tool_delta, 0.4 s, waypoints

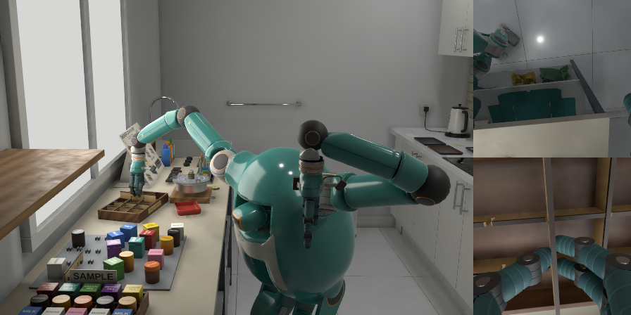R -431 655 2133, -5 100 -7, -27 -8 -96, 0, tips 0 -6 145, 12 9 146, -12 9 146. L 178 449 1162, 0 100 0, -18 0 -98, 126, tips 0 75 145, 12 -74 147, -12 -74 147. Base. Camera 722, 0 23 97, 100 0 0

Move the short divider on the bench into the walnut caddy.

R498499513500503500500t500521487i500483492m500483492 L500500500 B500500500
